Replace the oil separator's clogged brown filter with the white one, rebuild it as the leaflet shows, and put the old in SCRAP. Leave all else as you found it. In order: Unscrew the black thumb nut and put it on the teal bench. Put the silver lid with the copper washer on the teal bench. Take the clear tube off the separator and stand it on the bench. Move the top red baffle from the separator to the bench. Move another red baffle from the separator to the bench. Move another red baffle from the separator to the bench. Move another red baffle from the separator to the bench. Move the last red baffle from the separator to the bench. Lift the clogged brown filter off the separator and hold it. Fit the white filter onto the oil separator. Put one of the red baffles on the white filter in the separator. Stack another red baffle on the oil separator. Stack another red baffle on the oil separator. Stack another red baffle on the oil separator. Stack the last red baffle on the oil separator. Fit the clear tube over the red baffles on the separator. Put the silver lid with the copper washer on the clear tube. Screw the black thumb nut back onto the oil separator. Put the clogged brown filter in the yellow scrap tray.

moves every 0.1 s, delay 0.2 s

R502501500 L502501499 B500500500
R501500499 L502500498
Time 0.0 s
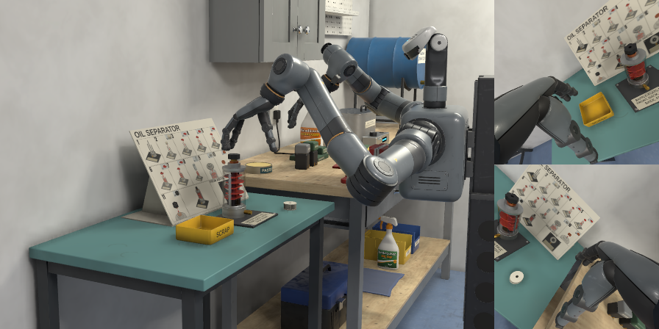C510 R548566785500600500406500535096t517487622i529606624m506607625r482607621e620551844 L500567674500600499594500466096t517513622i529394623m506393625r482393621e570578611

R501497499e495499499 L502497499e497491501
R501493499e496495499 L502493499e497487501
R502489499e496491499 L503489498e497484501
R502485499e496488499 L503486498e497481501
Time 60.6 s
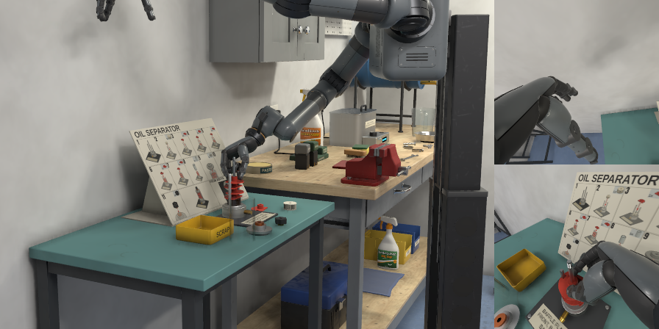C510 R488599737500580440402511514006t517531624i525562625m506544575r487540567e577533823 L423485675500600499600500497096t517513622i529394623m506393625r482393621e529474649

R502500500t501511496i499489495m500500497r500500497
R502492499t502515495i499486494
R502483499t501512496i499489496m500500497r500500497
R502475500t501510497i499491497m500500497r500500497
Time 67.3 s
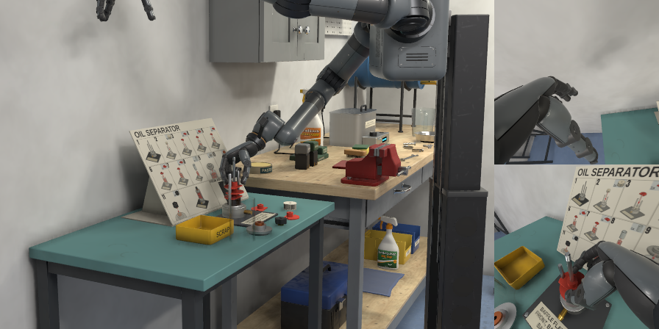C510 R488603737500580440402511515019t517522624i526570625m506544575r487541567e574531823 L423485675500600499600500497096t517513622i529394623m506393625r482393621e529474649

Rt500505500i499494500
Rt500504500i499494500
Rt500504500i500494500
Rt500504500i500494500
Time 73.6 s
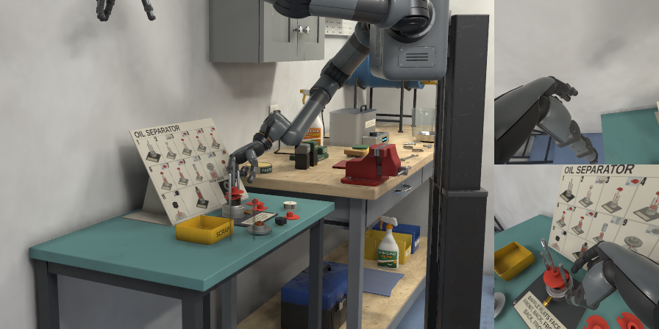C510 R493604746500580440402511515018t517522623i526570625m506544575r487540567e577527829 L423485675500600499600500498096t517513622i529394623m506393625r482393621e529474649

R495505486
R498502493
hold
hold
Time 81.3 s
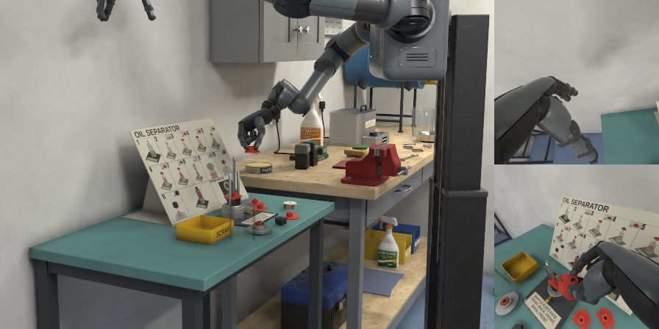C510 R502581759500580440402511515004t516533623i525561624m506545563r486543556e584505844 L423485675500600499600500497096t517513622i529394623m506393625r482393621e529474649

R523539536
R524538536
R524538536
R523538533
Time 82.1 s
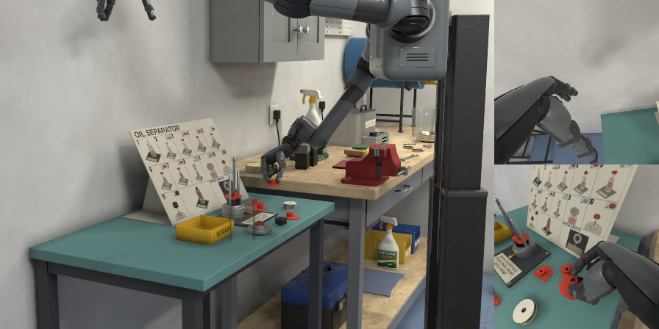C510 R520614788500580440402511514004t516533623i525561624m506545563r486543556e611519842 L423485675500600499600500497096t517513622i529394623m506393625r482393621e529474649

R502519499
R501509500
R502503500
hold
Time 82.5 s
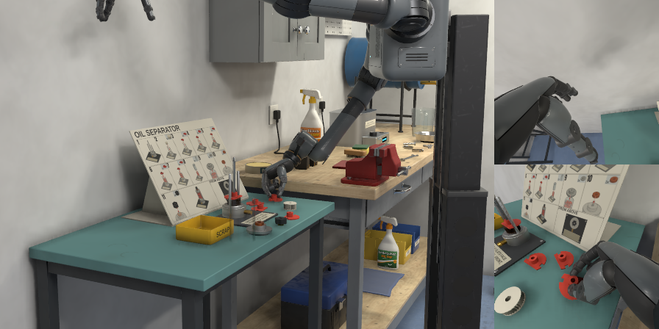C510 R521625789500580440402511514004t516533623i525561624m506545563r486543556e613529836 L423485675501600499600499497096t517513622i529394623m506393625r482393621e529474649

hold
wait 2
R501502499t502507498i499494498
R501504500t501500500i500499500
R502503500t500499500i500501500
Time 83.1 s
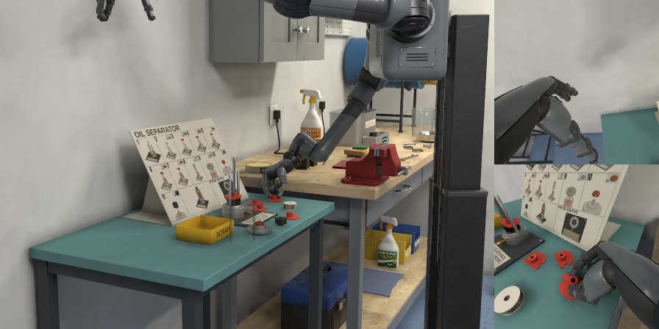C510 R521625789500580440402511514004t516533623i525561624m506545563r486543556e612529835 L423485675500600499600500497096t517513622i529394623m506393625r482393621e529474649

Rt500498500i500501500
Rt499498500i500502500
R502500499t499497500i500502500
R502492499t500491500i501507500m500499504r500498504
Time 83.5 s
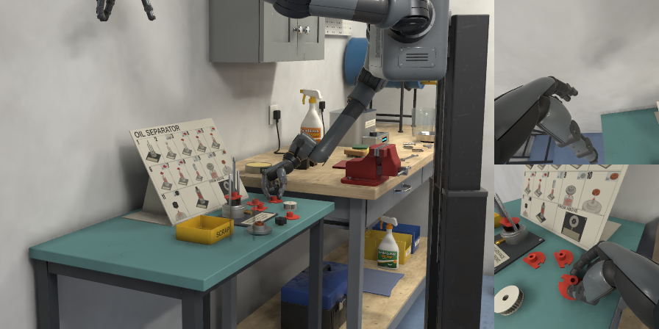C510 R521626789500580440402511514007t516531623i525563625m506545563r486543556e612530835 L423485675500600499600500497096t517513622i529394623m506393625r482393621e529474649

R501483499i501505500m500498507r500497506
R498481494t501495500m500499508r500498507
R494483486i500501500m500500507r500499506
R486485476r500500504
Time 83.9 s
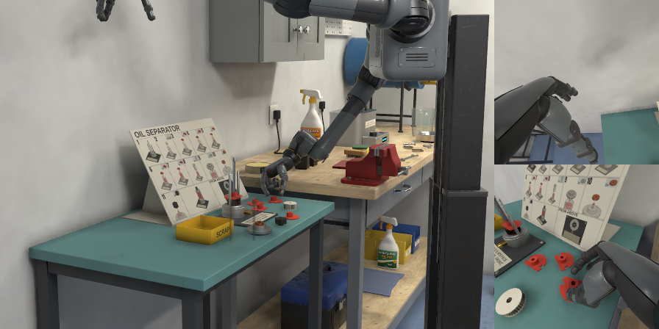C510 R520622789500580440402511515016t516524624i526569625m506544567r487541559e612527837 L423485675500600499600499497096t517513622i529394623m506393625r482393621e529474649

R480488467m500500503r500500503
R476488461
R476487459e454501493
R476487459e452500491
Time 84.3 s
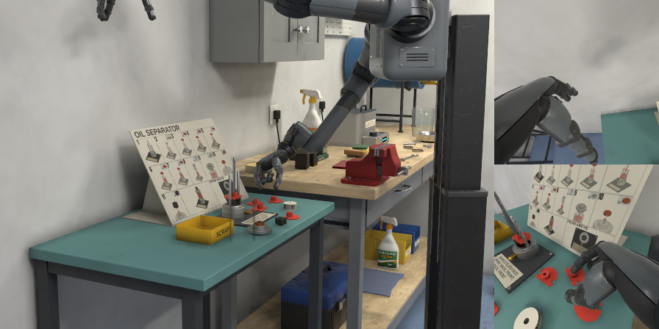C510 R514616779500580440402511515018t517522623i526570625m506544574r487540566e605525839 L423485675500600499600500497096t517513622i529394623m506393625r482393621e529474649

R477488460e453501487
R477489460e455502483
R478491462e458503480
R481496465e463506478
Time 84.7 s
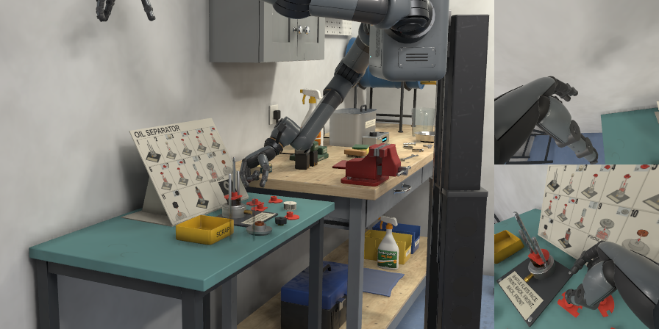C510 R502610761500580440402511515018t517522623i526570625m506544574r487540566e589525836 L423485675500600499600500498096t517513622i529394623m506393625r482393621e529474649

R485502470e470509477
R488506474e475511476
R490508477e478510476
R493507482e482508479
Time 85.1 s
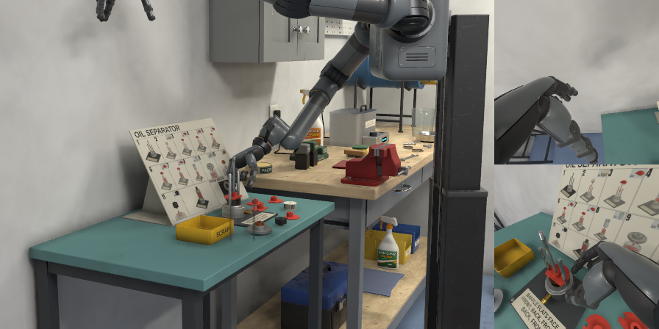C510 R493608746500580440402511515018t517522623i526570625m506544574r487540566e577528828 L423485675500600499600500498096t517513622i529394623m506393625r482393621e529474649

R495504486e485505483
R499502493e489502488
R501501498e491500492
hold
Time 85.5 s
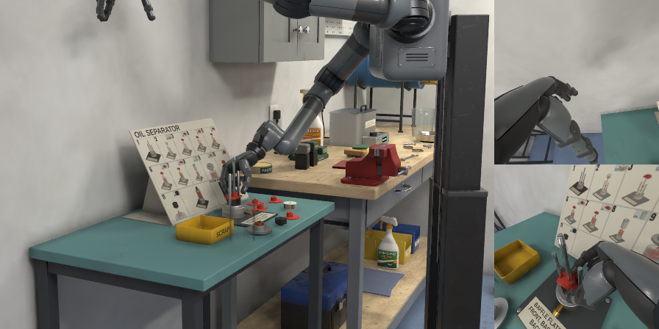C510 R488611738500580440402511515018t517522623i526570625m506544574r487540566e572532821 L423485675500600499600500497096t517513622i529394623m506393625r482393621e529474649

hold
R502502500t500503500i500498500
R502503499t500505500i499495500
hold
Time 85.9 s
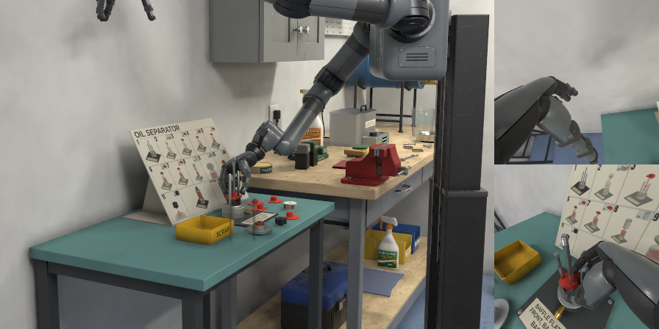C510 R488611737500580440402511515018t517522623i526570625m506544574r487540566e572532821 L423485675500600499600500497096t517513622i529394623m506393625r482393621e529474649

Rt500504500i499495500
Rt500504500i499495500
Ri499495500
Rt500504500i499495500
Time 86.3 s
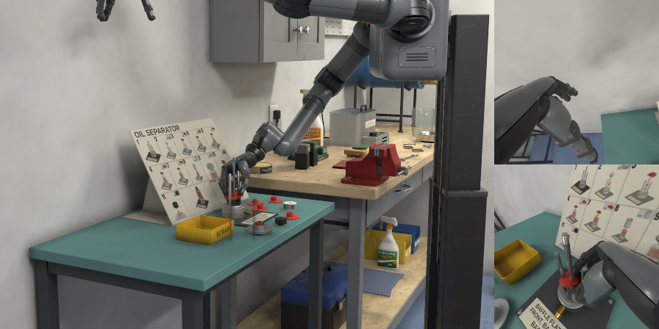C510 R488611737500580440402511515010t517527623i525565625m506544574r487540566e572533820 L423485675500600499600500497096t517513622i529394623m506393625r482393621e529474649

Rt500504500i500499500
Rt501503499i500496498
Rt501508498i499490497m500500498r500500498
Rt502512496i499485494m500500497r500500497
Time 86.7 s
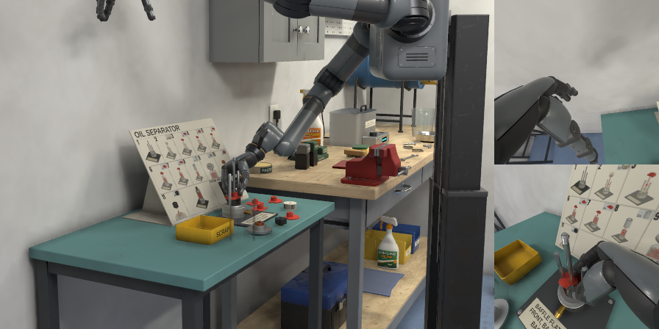C510 R488611737500580440402511515006t517530624i525562626m506544574r487540566e572533820 L423485675500600499600500497096t517513622i529394623m506393625r482393621e529474649

R502499500t501513496i499485495
R502490500t502514496i499485495m500500497r500500497
R503480500m500500497r500500497
R503471500m500500497
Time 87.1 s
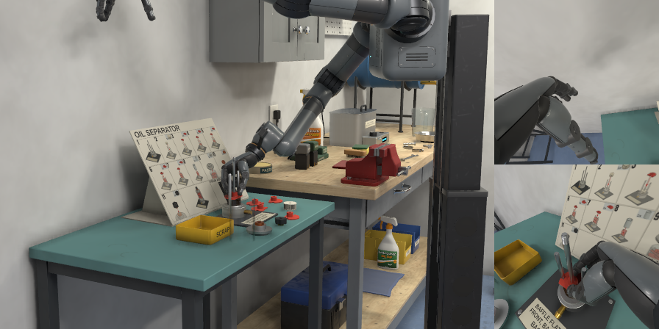C510 R488611737500580440402511515004t516531623i525560625m506544572r487540564e572532820 L423485675500600499600499497096t517513622i529394623m506393625r482393621e529474649

R503465500m500500497r500500497
R503462499e483473510
R503464499i499485494m500500497r500501497e483473509
R503463500e485474508
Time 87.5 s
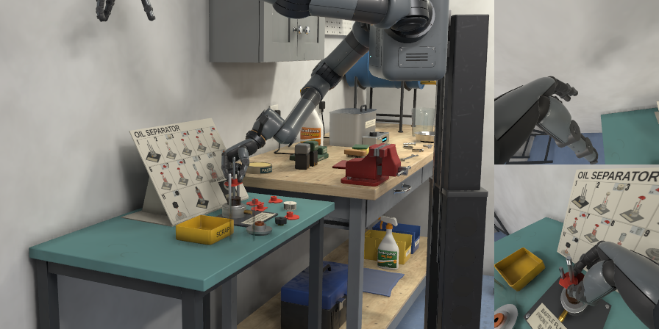C510 R488599737499580440402511515004t516532623i525560625m506544568r487540561e570526826 L423485675501600499600499498096t517513622i529394623m506393625r482393621e529474649

R503463500m500500497r500501498e487475506
R503466500e488476504
R504471501
R507482504m500501499r500501499
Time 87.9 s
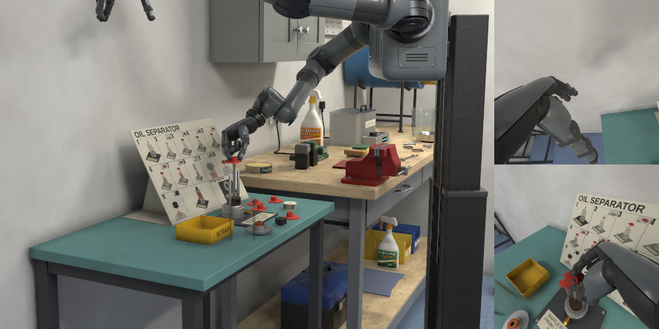C510 R488582737499580440402511515003t515532623i525560625m506544565r487541558e567514831 L423485675501600499600499497096t517513622i529394623m506393625r482393621e529474649

R512493509
R522502518
R531506525
R536513530
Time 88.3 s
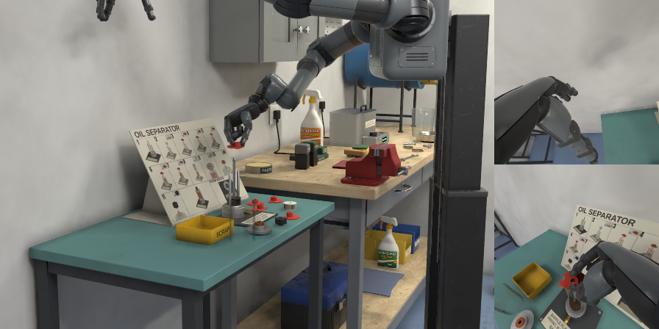C510 R491574739500580440402511515004t515532623i525560625m506544564r486542557e568508835 L423485675500600499600500497096t517513622i529394623m506393625r482393621e529474649

R538519531e529496514
R537526530e528500510
R534531528e528506507
R532533526e528510504
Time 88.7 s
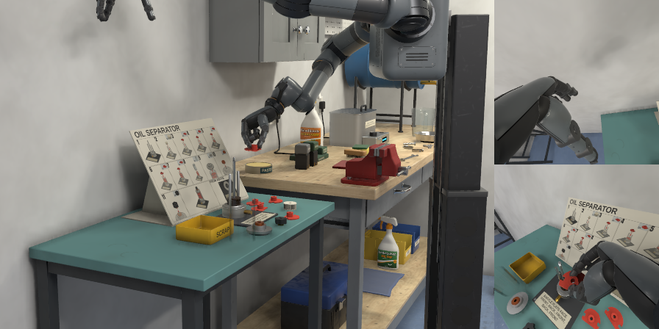C510 R505578751499580440402511515004t515532623i525560625m506545563r486542556e583506843 L423485675500600499600499497096t517513622i529394623m506393625r482393621e529474649

R532534527e529512501
R532533527e531513499
R534533527t505513496e534516496
R535533527e537518493
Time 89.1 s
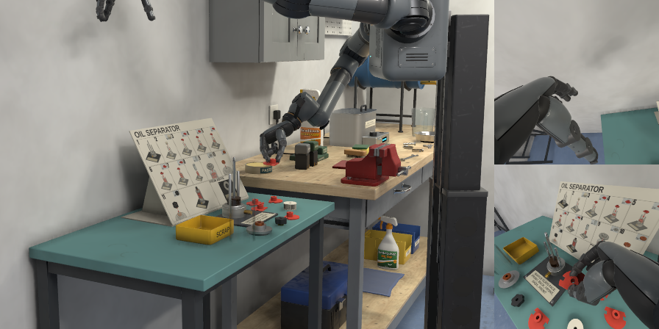C510 R519592763500580440402511515004t515532623i525560625m506545563r486542556e599509846 L423485675501600499600499497096t517513622i529394623m506393625r482393621e529474649

R534534527e538521488
R530534524e535523483
R525535520500501501500e527525480
R516536512
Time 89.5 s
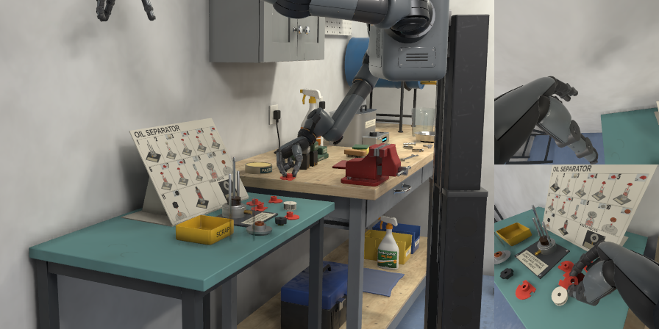C510 R533606775500580440402511514004t516532623i525560625m506545563r486542556e620516842 L423485675501600499600499497096t517513622i529394623m506393625r482393621e529474649

R507535504
R502527500
R501518500
R501501501500500500500
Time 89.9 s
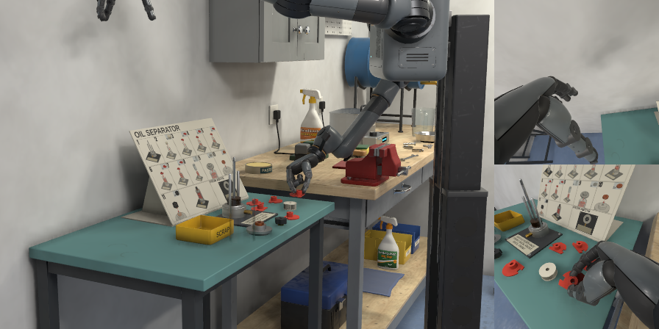C510 R540621780499580440402510515004t516532623i525560625m506545563r486542556e632528832 L423485675500600499600500497096t517513622i529394623m506393625r482393621e529474650

hold
hold
hold
hold
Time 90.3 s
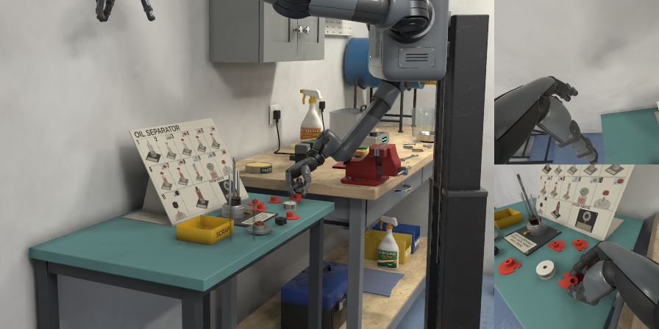C510 R540622781499580440402510515004t516532623i525560625m506545563r486542556e632529831 L423485675501600499600499497096t517513622i529394623m506393625r482393621e529474649

R500499499500492500500
R499498499500485499500
R500500499500483499500
R503502498500482499500
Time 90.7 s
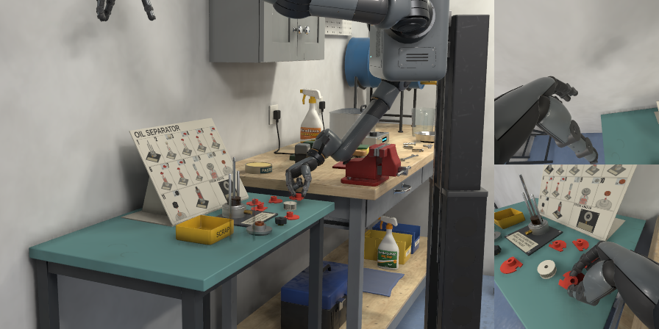C510 R540622780502580440401510510004t516532623i525560625m506545563r486542556e630528832 L423485675500600499600500497096t517513622i529394623m506393625r482393621e529474649

R506504496500482500500
R507506496500483500500
R506509496500488500500
R504510498500494500500
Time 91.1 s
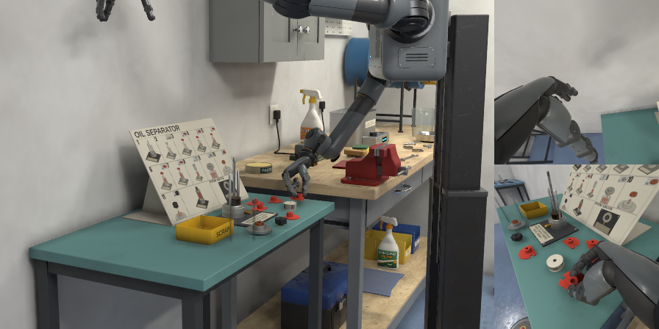C510 R541622780518580443402511484004t516532623i525560625m506545563r486542556e620525837 L423485675500600499600499498096t517513622i529394623m506393625r482393621e529474649

R503507498500497500500
R501503499500499500500
hold
hold
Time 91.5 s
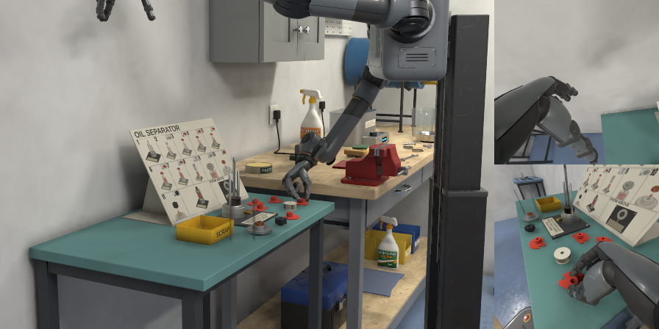C510 R542626778525580446405511472004t516532623i525560625m506545563r486542556e616527836 L423485675500600499600500497096t517513622i529394623m506393625r482393621e529474649

hold
Lm500507500r500502500
R502500501 Lm500533495r502520501
Li500501500m500556474r504551488
Lm500552458r505562459
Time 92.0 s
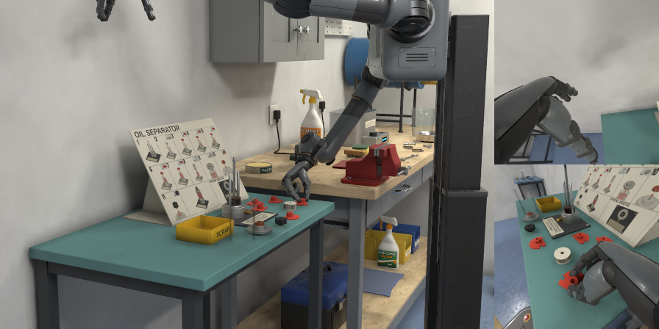C510 R542626778526580446405511472004t516532623i525560625m506545563r486542556e615527836 L423485675500600499600500497096t517513622i529394623m506397625r482395621e529474649

Lm500530460r503545449
hold
Lm500503491
Lm500501494r500500494
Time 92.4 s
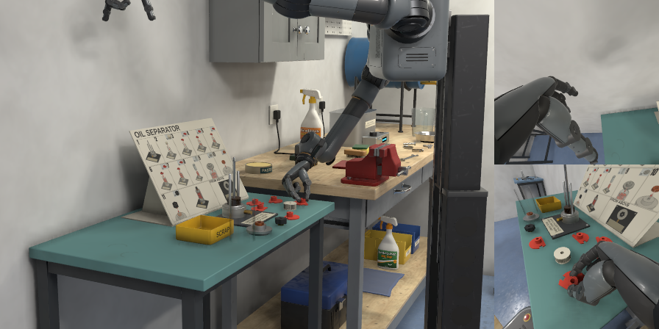C510 R542626779526580446405511472004t516532623i525560625m506545563r486542556e615527837 L423485675500600499600500497071t517513622i529395624m506455583r487460578e529474649

Rt504510497i499489496 L506503501t500497501i499508502m500500496r500499496
R501502500t501503499i499496499 L509511503502502499500t500492502i499513502
R501503500t500499500i500501500 L512521505503504498500t500489502i499514501
Rt500499500 L517533509505506497500t500490501i500505500
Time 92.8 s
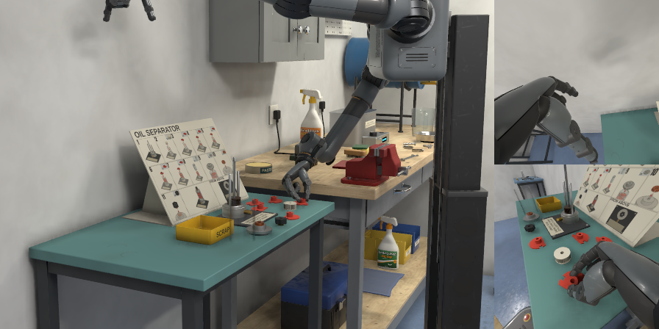C510 R542626779526580446405511472005t516531623i525560625m506545563r486542556e615527837 L423486675500600499600499497067t517512622i529399625m506456575r487460568e529474649

R502502499t500499500i500502500 L521543512507508496500t500495500i500503500
Rt500498500i500502500 L522547513508509496500t500497500
R502499500t500494500i501506500m500500502r500499502 L523549514508510495500t500497500i500502500
R501491500t500489500i501511500m500500506r500499505 L524549514508510495500t500496500i500504500r500500499
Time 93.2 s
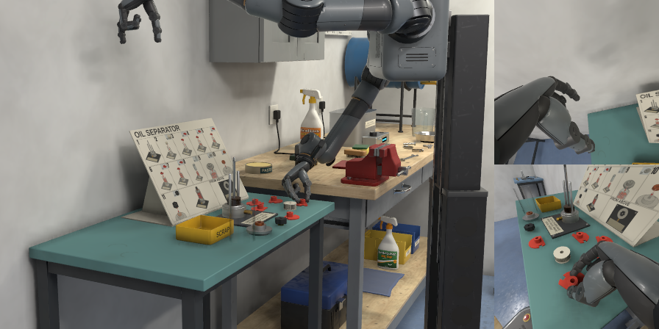C510 R542627779526580446405511472008t516529623i525562625m506545563r486542556e615528836 L430501680505600507599496487052t517501624i528409625m506456575r487460567e532485642

R500484500t501485500i502515500r500499505 L523548514508509495500t500481500i498518499m500500498r500500497e506525499
R497483497499501501500t501483500i502517500m500500506r500499505 L523548514508509495500t499500500i500501500m500499500r500500499e506522500
R491486492498503501500t501483500i502517500m500500505r500499505 L523548514507510495500t500502500i501495500m500500501r500500501
R482491485497505501500m500499505r500499505 L523548514507509495500t500508499m500500501
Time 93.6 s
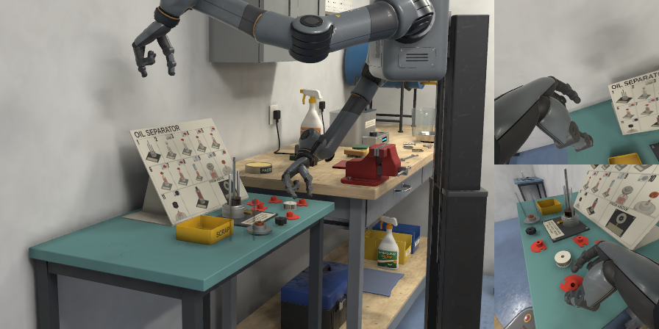C510 R542622778525580446405511472026t516517623i526575625m506544569r487541561e615525838 L440522686514598517596491472036t517490624i527420625m506456574r487460565e537499635

R476496481496506501500t500494500 L523549514508509495500r500500501
R479499483496506501500 L523549514508510496500
R486500488498504501500 L523548514508509496500
R494500494 L523548514507509495500
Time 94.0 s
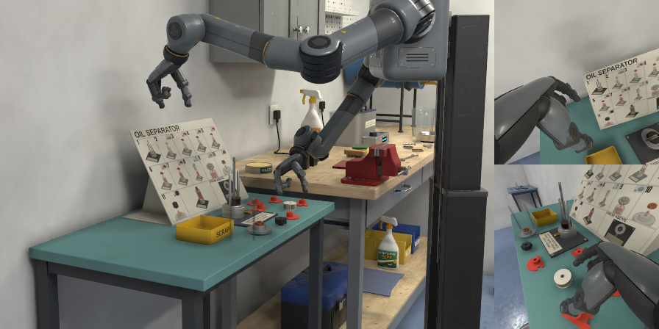C510 R533618771520578440403508479047t517503623i527589625m506543574r487540566e612526838 L449543693524594525589488457047t517497623i527411625m506456575r487460567e542511633

R500500499 L523547514507509495500
L524547515508509496500
L524548515508509496500
L523548514507509496500
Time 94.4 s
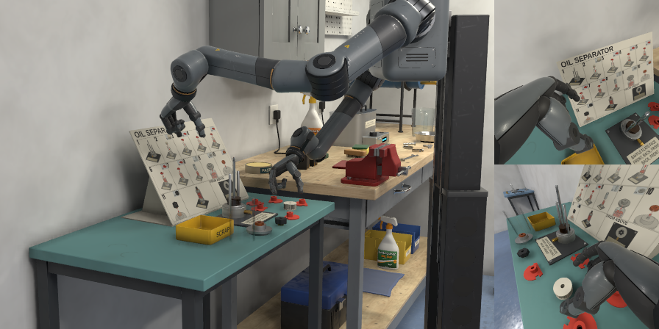C510 R530618769518577439402508481047t517503624i527589625m506543574r487540566e610528836 L459564700535588531581488443047t517497623i527410625m506456575r487460567e547521635

L523548514507509495500
L524547514507509495500
L524545515506509496500
L523541518505507497500
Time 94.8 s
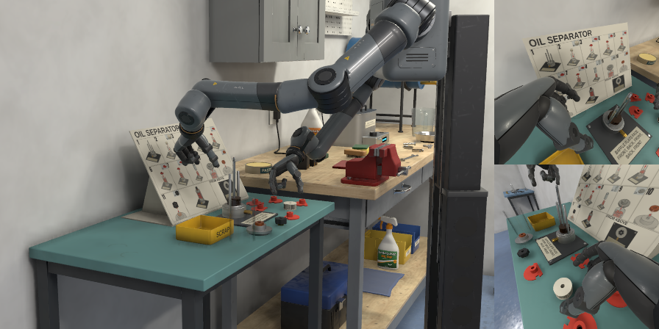C510 R530618769518577439402508481047t517503624i527589625m506543574r487540566e610528836 L469586706546582535572490431047t517497623i527410625m506456575r487460567e549529642

L522535521504505498500
L520530523502503499500
L519525524
L516517520
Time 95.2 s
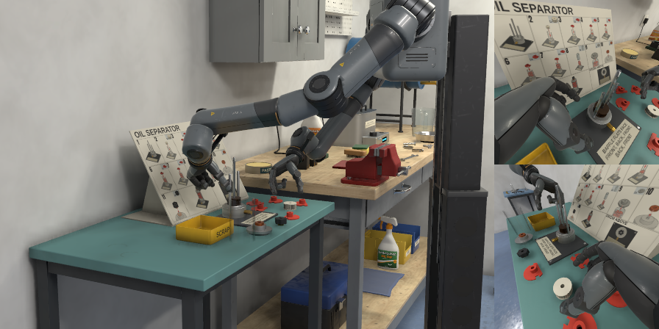C510 R530618769518577439402508481047t517503624i527589625m506543574r487540566e610528836 L478604715553576536564492423047t517497623i527410625m506456575r487460567e549532654

L513512514
L508504506
hold
hold
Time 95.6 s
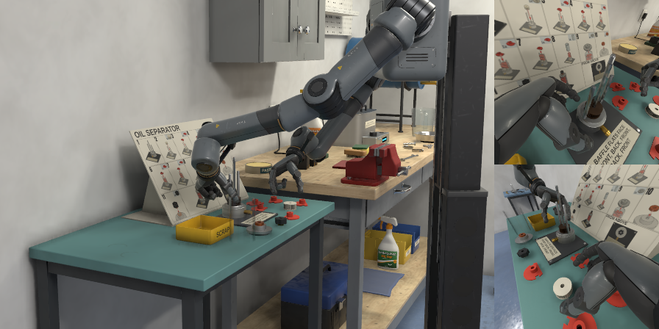C510 R530618769518577439402508481047t517503624i527589625m506543574r487540566e610528836 L482612723554576536563492423047t517497623i527410625m506456575r487460567e549534662

L505497498
L506498500t500496500i500501499
L510501509t500494500i500503499
L514504518501501500500i500504500
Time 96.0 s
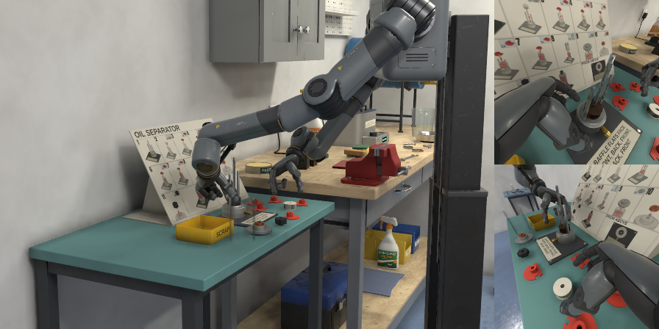C510 R530618769518577439402508481047t517503624i527589625m506543574r487540566e610528836 L482612723554576536564492423047t517497623i527410625m506456575r487460567e549534662

L515503521t500495500i499506500
L514501519500500501500t500496500i499506500
L511501510t500496500i500505500
L507500501i500505500
